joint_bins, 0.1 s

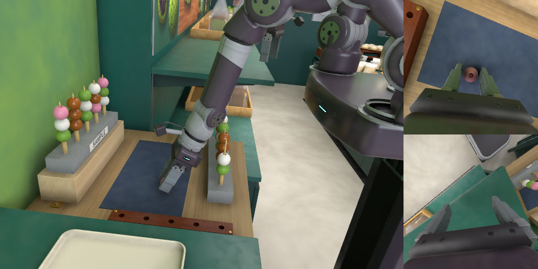R joints 54 -6 26 122 0 38 -29, 219 -405 259, 0 0 -100, 43 90 0, 94. L joints -22 44 52 69 -118 15 -33, 501 67 -7, 43 8 -90, 17 -99 0, 43. Torso joints 787. Base. Camera 393 740 450, 3 -91 -42, -99 -8 9

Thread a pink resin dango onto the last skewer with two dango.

128 128 128 128 128 128 128 255 128 128 128 128 128 128 128 115 128 128 128 128
